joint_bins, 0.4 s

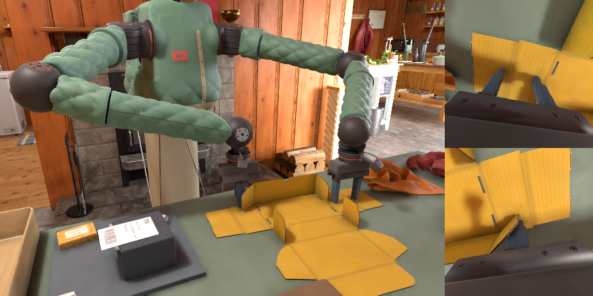R joints 78 39 -102 110 -115 75 -90, 702 -109 21, 13 -3 -99, -23 -97 0, 0. L joints 77 38 -97 89 79 -75 40, 828 187 15, 0 0 -100, -22 -97 0, 60. Torso joints 682. Base. Camera 1364 -546 470, -82 47 -33, 50 87 -1

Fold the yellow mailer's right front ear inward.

128 111 132 107 134 129 122 0 128 128 128 128 128 128 128 139 128 128 128 128
